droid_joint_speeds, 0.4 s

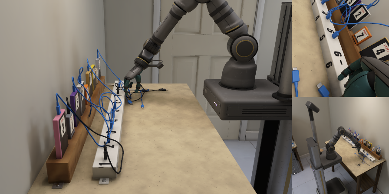R joints 9 31 -12 114 -102 -35 57, 497 -65 876, 6 -6 -100, 81 59 1, 25, tips 13 13 104, 13 66 105, 5 36 63. Torso joints 563. Base. Camera 473 1068 1243, -3 -94 -33, -100 3 1

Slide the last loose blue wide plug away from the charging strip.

[0.05, 0.10, 0.02, -0.11, -0.14, -0.18, -0.33, 0.81, 0.000, 0.002, 0.000, 0.000, -0.007, 0.000, 0.001, -0.001, -0.001, 0.000, 0.000, 0.000, 0.000]
